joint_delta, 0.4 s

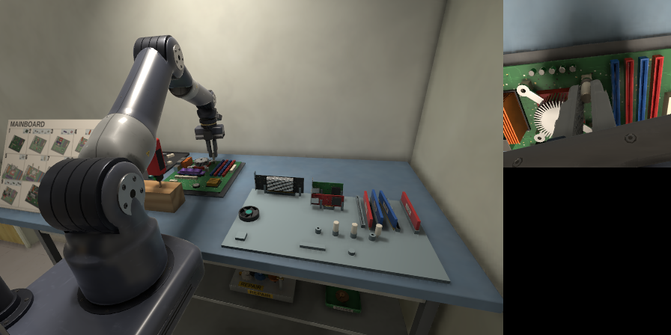R joints -9 64 47 0 69 -3, 670 102 62, 0 0 -100, 20 -98 0, 11. Torso joints 539. Base. Camera -183 -334 424, 86 28 -42, 27 -96 -7

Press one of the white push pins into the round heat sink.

R500515502500484499489 B500500500
